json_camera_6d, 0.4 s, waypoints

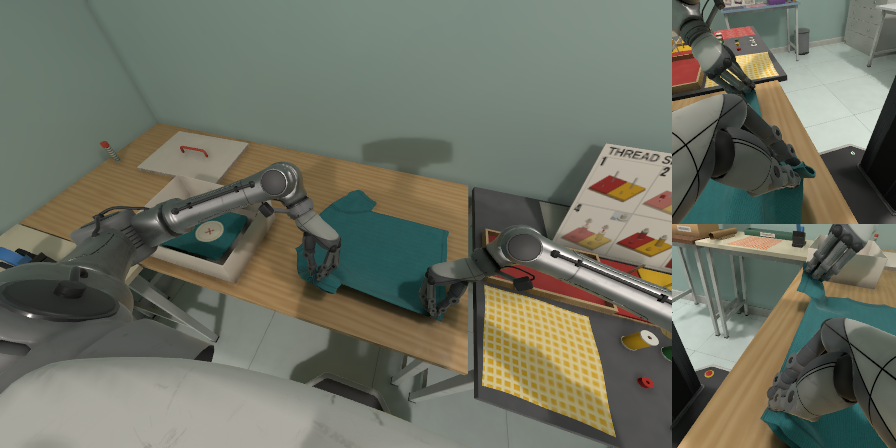R 233 205 600, -15 91 39, -95 -24 19, 0, tips 17 44 135, 24 51 135, 9 57 136, -11 51 132. L -46 118 608, -15 91 40, -95 -24 19, 0, tips 17 -44 136, 26 -58 136, 6 -57 136, -11 -51 131. Base. Head 18 52. Camera 655, 0 -61 -79
{"right": {"position": [0.233, 0.205, 0.600], "rotation": [-0.267, 0.344, -0.900, -0.952, -0.243, 0.189], "gripper": 0.000, "thumb": [0.017, 0.044, 0.135], "index": [0.024, 0.051, 0.135], "middle": [0.009, 0.057, 0.136], "ring": [-0.011, 0.051, 0.132]}, "left": {"position": [-0.046, 0.118, 0.608], "rotation": [-0.267, 0.348, -0.899, -0.952, -0.240, 0.190], "gripper": 0.000, "thumb": [0.017, -0.044, 0.136], "index": [0.026, -0.058, 0.136], "middle": [0.006, -0.057, 0.136], "ring": [-0.011, -0.051, 0.131]}, "base": [0.000, 0.000, 0.000], "head": [0.313, 0.906]}

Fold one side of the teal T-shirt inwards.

{"right": {"position": [0.229, 0.221, 0.601], "rotation": [-0.277, 0.396, -0.875, -0.951, -0.242, 0.192], "gripper": 0.000, "thumb": [0.024, 0.090, 0.109], "index": [0.019, 0.031, 0.123], "middle": [0.005, 0.041, 0.128], "ring": [-0.011, 0.051, 0.132]}, "left": {"position": [-0.055, 0.157, 0.612], "rotation": [-0.273, 0.399, -0.875, -0.952, -0.241, 0.187], "gripper": 0.000, "thumb": [0.024, -0.091, 0.109], "index": [0.019, -0.032, 0.123], "middle": [0.005, -0.042, 0.128], "ring": [-0.011, -0.052, 0.131]}, "base": [0.000, 0.000, 0.000], "head": [0.313, 0.906]}
